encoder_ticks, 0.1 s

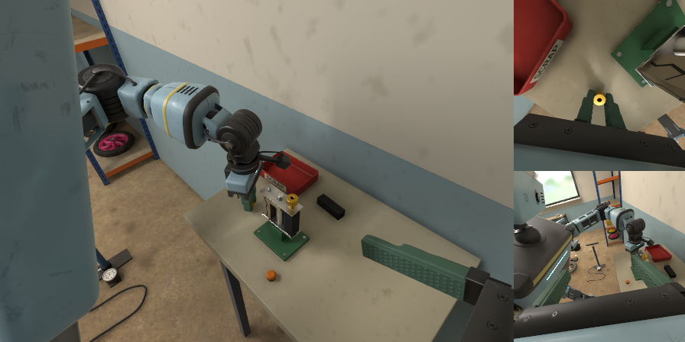R joints 88 33 -10 114 -55 89 -19, 389 -139 325, -20 94 -29, 98 21 0, 110. L joints 132 45 -107 105 -84 80 7, 510 227 24, 1 0 -100, -78 -63 -1, 20. Torso joints 366. Base. Camera 303 -190 541, 37 65 -67, 84 -54 -7
3045,2427,1935,3350,1418,3055,1831,110,3553,2563,831,3245,1088,2955,2130,20,366,0,0,2048

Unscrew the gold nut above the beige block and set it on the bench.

3046,2427,1935,3350,1418,3055,1831,110,3552,2563,831,3246,1086,2954,2131,33,366,0,0,2048
